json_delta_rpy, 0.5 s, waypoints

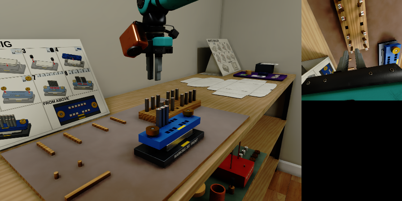R 691 -256 147, 0 1 -100, -100 2 0, 19. Camera 287 272 258, 60 -75 -28, -79 -62 -1

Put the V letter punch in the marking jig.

{"arm": {"position": {"x": 6.5, "y": -5.2, "z": -71.6}, "rotation": {"roll": -0.1, "pitch": -0.2, "yaw": 0.0}}}
